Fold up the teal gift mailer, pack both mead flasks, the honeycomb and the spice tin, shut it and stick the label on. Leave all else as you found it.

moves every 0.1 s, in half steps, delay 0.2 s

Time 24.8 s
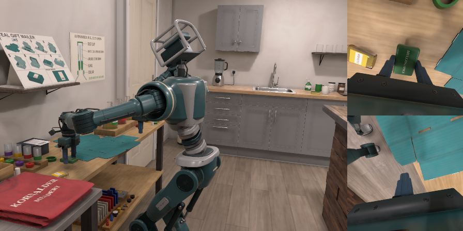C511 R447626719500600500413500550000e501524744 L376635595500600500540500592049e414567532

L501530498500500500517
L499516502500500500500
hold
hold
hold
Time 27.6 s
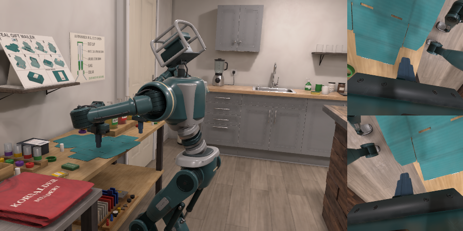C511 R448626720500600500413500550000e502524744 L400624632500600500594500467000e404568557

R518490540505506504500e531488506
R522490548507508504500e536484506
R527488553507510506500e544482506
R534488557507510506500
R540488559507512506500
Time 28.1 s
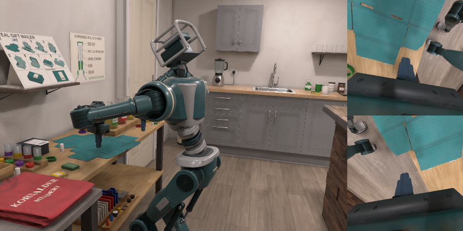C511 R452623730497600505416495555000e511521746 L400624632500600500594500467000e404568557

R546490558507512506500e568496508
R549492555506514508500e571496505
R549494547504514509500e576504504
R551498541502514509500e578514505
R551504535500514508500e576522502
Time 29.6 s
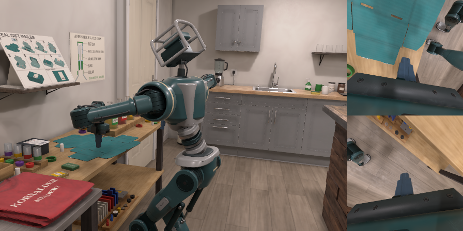C511 R481628754483599503446488583000e559547747 L401624632500600500594500467000e404568557

R468524464488498499500e478566504
R457518459488492499500e469560506
R452514454488488499500e461556506
R449508453492486500500e453548506
R448504455494484498500e445540506
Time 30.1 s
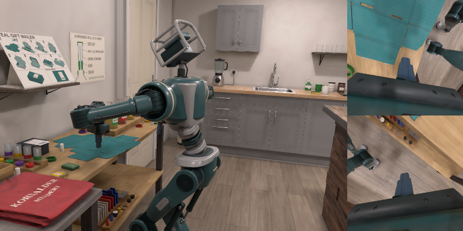C511 R473634745485598491444499583000e553564749 L401624632500600500594500467000e404568557

R446498456497482497500e438532506
R447492459499480496500e434522507
R450488462501480496500e434516505
R452486464503480497500e435510503
R455484469507480498500e435498503
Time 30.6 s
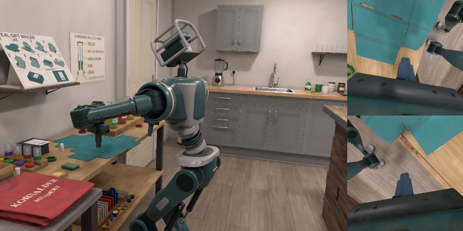C511 R459634733490598485431504572000e537572750 L401625632500600500594500467000e404568557

R460480472509480496500e439494502
R465478476509482496500e444494499
R468480481509484496500e449490498
R473480486509486496500e452482500
R476480489509488496500e459482499
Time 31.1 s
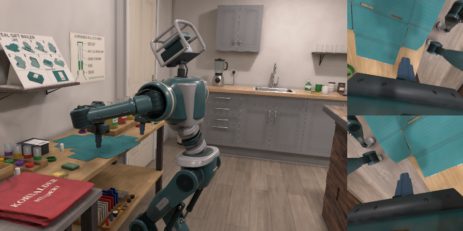C511 R448629726496599490419502559000e521571751 L400624632500600500594500467000e404568557

R480482490509488496500e466488497
R483486493509490498500e472490497
R486488496506494500500e480488499
R490490497504496499500e485488500
R494494498502496499500
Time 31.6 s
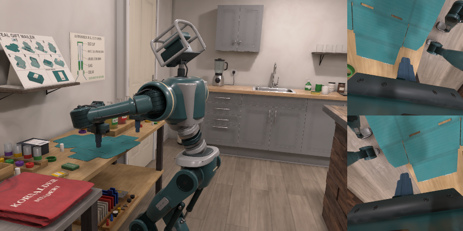C511 R442624723499600498414500550000e512567750 L400624632500600500594500467000e404568557

hold
hold
R500506500 L500506500
R504538501 L499540502
R505572504 L499572502
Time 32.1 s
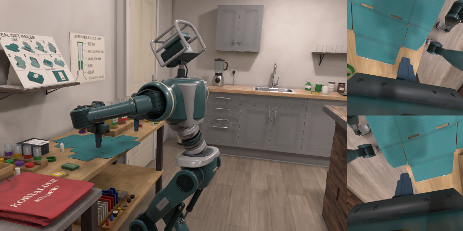C511 R441623723500600500413500549000e511566750 L400624632500600500594500467000e404568557

R505576504 L499576502e507526504
R502558501 L500558500501500502500
R500542500 L502542501
R500530500 L502530501
R500516500 L499518502
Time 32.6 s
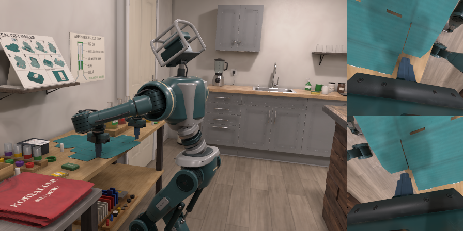C511 R442639723500600500413500549000e511572748 L400640632499600500594500467000e406574558

L499518502501500498500
hold
hold
R496510491 L505512512
R495506482 L509508519
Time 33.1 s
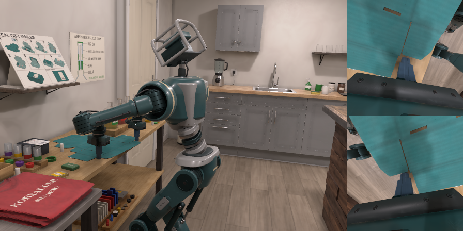C511 R442640723499600500413499549000e511572748 L400641632499600500594501467000e406574559

R490506477498500499500 L512506526
R490506475 L511506522
R484504458496500501500 L500504506504504499500
R479504438495502503500 L490504491
R477502423493502502500 L481502478507506498500
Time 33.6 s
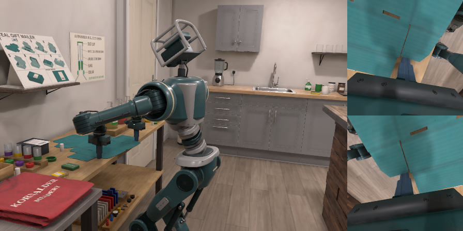C511 R441640722501600503414500550000e508573748 L401641633499600498595500467000e405574560

R479500424491502504500 L483500477
R482492443491500504500 L495492495
R487482463 L507482512507504498500
R489470472 L512470524
R489468472 L514468526
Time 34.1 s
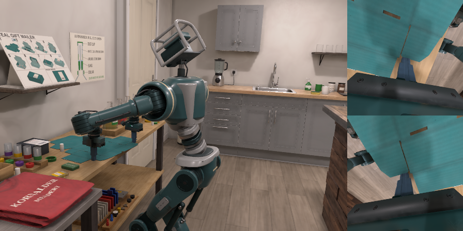C511 R438639713502600504415500553000e503575745 L395639624498600497594501465000e406572553

R489480472 L514478525
L513492522507502496500
hold
hold
R490488475490498506500 L514488525512502495500
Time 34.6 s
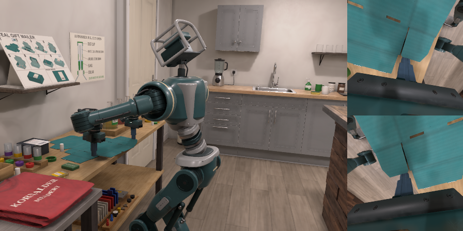C511 R438634712501600503415500553000e502573746 L395634625498600497593501464000e406571554

R486472467485498508500 L518472532517502492500
R481466455478496511500 L522466541522506489500
R479474455474492514500 L524474542526508488500
R478478452469490516500 L525478546531508486500e504500486
R475482448466492518500 L528482551533508484500
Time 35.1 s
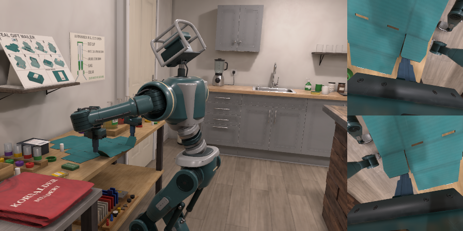C511 R435628706496600493414500551000e503572746 L398629631503600508592500462000e406570553

R474494443469492516500e503512497 L527494555531508486500
R475506446475494514500 L527506553526506488500
R476518450485498508500 L524516550517504492500
R479526457 L523526544
R483534464498500499500 L519534536
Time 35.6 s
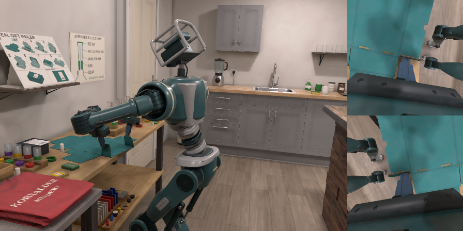C511 R428627692483593468410500545000e503577744 L405627645516593532590500456000e407574554

R487536472 L515536529
R491534481 L509534519
R494530486 L506528514
R496522493 L504524507
R497516495 L503518505
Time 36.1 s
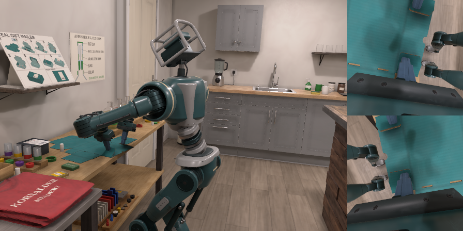C511 R424635684484593466410500545000e498582740 L409636653516593533590500456000e407579561

R499510498
R500504500 L500504500
R504478507 L496478491
R507448521 L486448482
R497428543507500498500 L463428475495500505500
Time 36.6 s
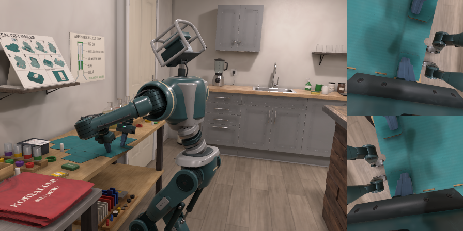C511 R424637683484593467410500545000e498582740 L410638653516593533590500456000e407579561

R481430563514500494500 L440428475488500507500
R460444580522500489500 L413444485478500511500e479450530
R442462590526500486500 L394462492472500513500e480454552
R437482593526502488500 L390482493474498512500e485464556
R440498591521504491500 L391500491479494509500
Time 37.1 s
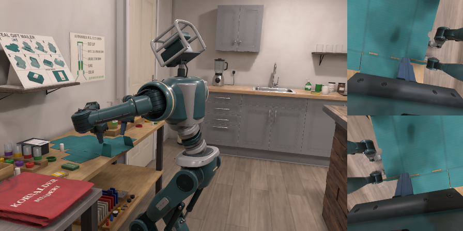C511 R419620699489597478411500545000e492571741 L394621648511597523590501456000e403568564

R444512592517506492500 L393514490483492508500
R444522592515508492500 L395522490485492508500
R446528591517510492500 L395530490485492508500
R448534585516508494500 L403538490486492506500
R462556562511504497500 L432558492490496506500
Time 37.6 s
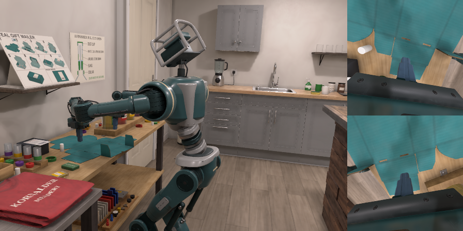C511 R404622723498600494413501549000e478566733 L366622646503600506592500461000e402565580

R478574535506502500500 L460574495
R491568516 L482570497
R496548505 L494548500
R500534500 L499534502
R500528500 L500526500
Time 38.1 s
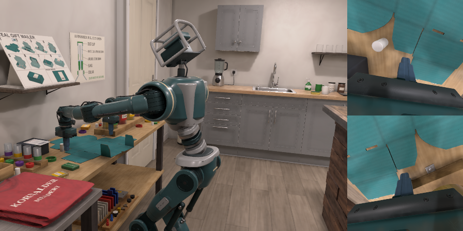C511 R397637735500600500415500552000e470571723 L352638644500600500593500463000e405570592

R500516500 L502516501
L500512500
hold
hold
R491506489 L501510511
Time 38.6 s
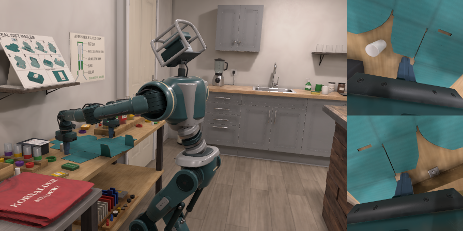C511 R397640735500600500415499552000e470572722 L352640644499600500593501463000e406571593

R485506479 L503506519
R482506474 L505506526
R487504478 L508504523
R487502478 L510502523
R487498478 L510498523
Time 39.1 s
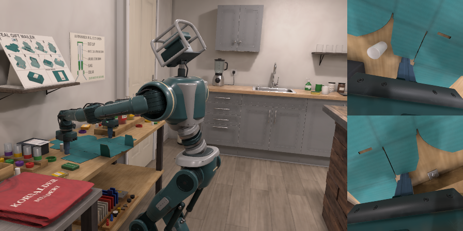C511 R396640733501600502415500553000e468572719 L352640645499600498593500464000e406571596

R488490476e497488503 L510490523
R488482476e498486506 L512482524
R486472474 L514472525
R487470472 L514470526
R487480472 L514480526e498486501
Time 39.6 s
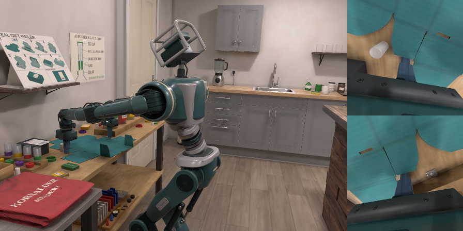C511 R396638733501600503415500553000e468569720 L352638645499600498593500464000e406570595

hold
hold
hold
R488490474491498504500 L512488524507502496500
R486474467488498507500 L516472531512502493500
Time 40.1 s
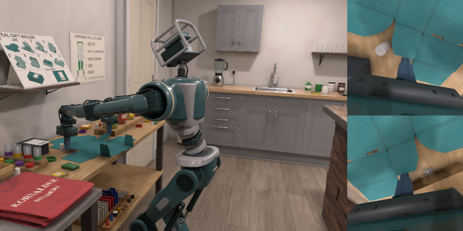C511 R395634732501600502415499553000e468568721 L352634646498600498593501464000e405567595

R481470457480496511500 L522466541521504491500
R479476455474494514500 L522474541528506489500
R476480452471492517500 L525480546531508486500
R475484448469490516500 L528484551533510484500
R473496445469492514500 L527494555531508486500
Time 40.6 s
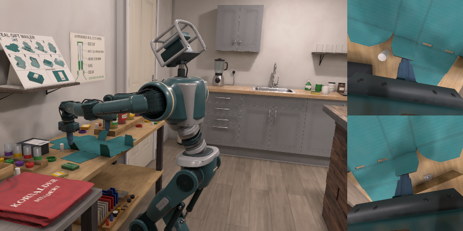C511 R391627724493599488413500550000e470568724 L356627654505599514592501461000e404567592

R473506445474494514500 L525506552526506488500
R476518450485496508500 L526518549517504492500
R479526455 L523526544
R483532464 L519534536
R487536472 L515536529
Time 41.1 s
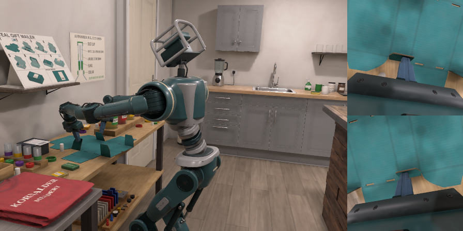C511 R384628710484593467410500544000e467572718 L363628668516593534589501455000e407571597

R491534481 L509534519
R493530488 L506530514
R495524495 L504524507
R497518495 L503518505
R499510498
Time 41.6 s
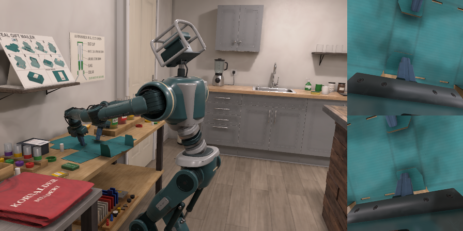C511 R381637704484593467410500544000e464574711 L366636674516593534589501455000e410574604

hold
Le497494503
Le495488503
Le495486503
L501510502e495488503
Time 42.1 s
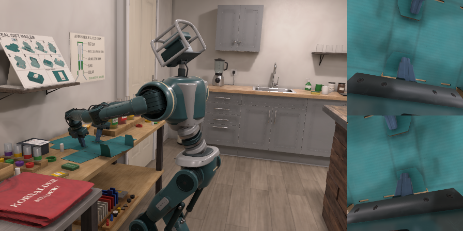C511 R381637704483593467410500544000e463574710 L366637674516593534590501455000e410572604

Le495486505
R499508498 L502510501499500498540
R503486505 L501496498499500498540
R508454515 L496476491500500500540
R520434510504500501500e530476564 L492460485500500500540
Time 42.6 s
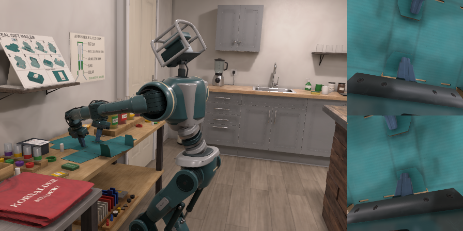C511 R381637704484593467410500544000e464574712 L366637674516593534590500456006e409569604

R534436489512500501500e539478569 L494460486500500500540
R545450473517502498500 L495466488500500500540
R552458452523502498500 L490468485495500503540e492472483
R563468428530502498500 L486468482490500506540e493468496
R570478411530500498500 L486468482483500508534
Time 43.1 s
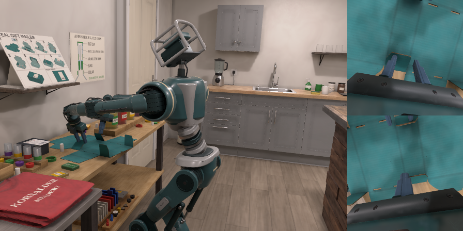C511 R391621700483596480411494545000e473569727 L364627671515593532590501456056e405563598

R574498396523500500500 L483470479469500514500
R580514383516502500500 L479474478459500520500
R584522376512502501500 L481492480462500519500
R582524375512502501500 L484516483474500514500
R579526376512502501500 L491542489486500506500
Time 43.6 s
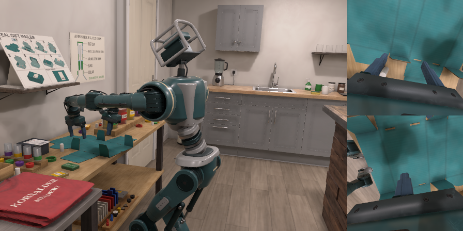C511 R409620675483599499412485544000e472570726 L360620666504599509590500456090e408556606

R570526380510500501500 L497558495
R537528394508500500500e458518420 L501568498
R503532412e463514422 L500570500
R479532434502500501500 L502558501
R472526451 L504538501
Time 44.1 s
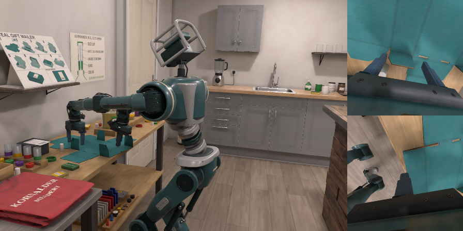C511 R423629642481598509412479543000e462575707 L359635663500600500590500456090e414565615

R480514474 L502518499
hold
hold
hold
R479496509492500508500
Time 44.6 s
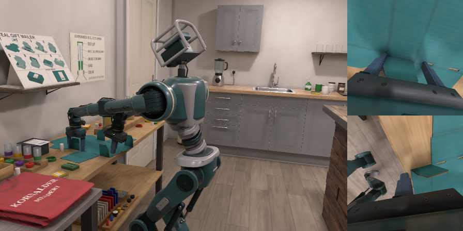C511 R420632636481598510412479543000e459577699 L359639664499600500590501456089e416568618

R462490519485498519500
R459480522495498528500
R462472519511500534500
R450472524525504538500
R440476531530506541500
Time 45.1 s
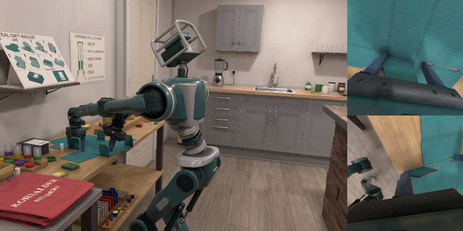C511 R414629639467594505416468543000e461575705 L359639664499600500590501456089e416568618

R439484535534508542500
R442492536535510541500
R448504531529508537500e488490470 L502512499
R455514527522504535500
R468524520515502527500
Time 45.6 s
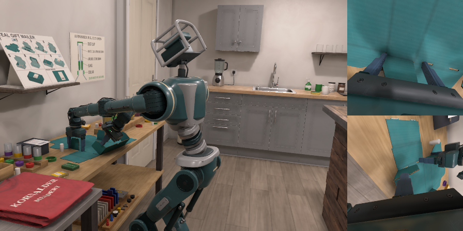C511 R401621645437571531437429533000e457570698 L359639663499600500590501456090e417568618

R479532515511500520500
R490532508506500508500
hold
hold
hold
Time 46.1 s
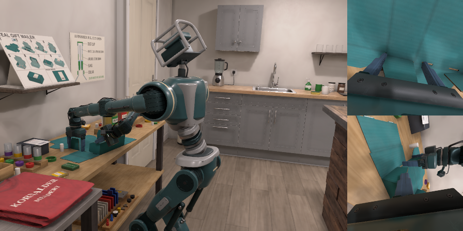C511 R394621648423550539456413524000e456571695 L359639663499600500590501456090e417568618

L499500502500502500497
R506530502 L499486504501504502500e466472458
L502468501503504503500
L506456493501502502500
L515456492500500500500
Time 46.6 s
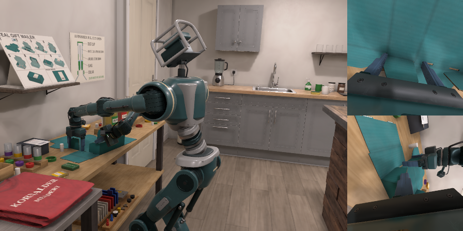C511 R394621648422549539457413523000e456571695 L359637664497600501589503454088e411563611

L526462486497500495500
L534464480496500491500
L539466479495500488500
Re502506501 L544470477494500490500e487468465
L551482474e486470459
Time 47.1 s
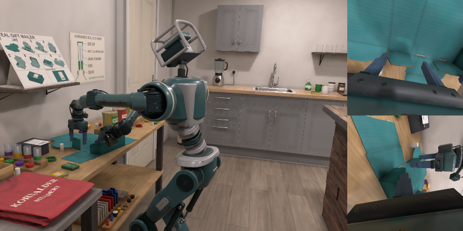C511 R394622648423550539456413523000e456571695 L364625661499600501589502454089e405553599

L554500469497500495500e487478449
L554510469499500496490e489482456
L549520472499502496500e493490465
L544528477497502495485e495506472
L530536481495500495500e497512489
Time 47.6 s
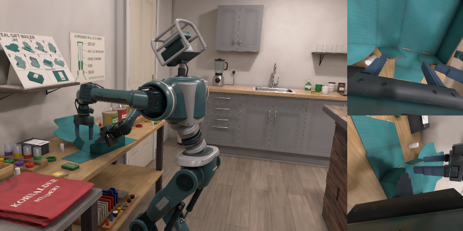C511 R394622648423550539456413523000e456571695 L375619655498600502589503455083e402545586

L518540486e499516496
L511542491
R504524501 L504544495496500493486
R504506501
R509486506 L501540498
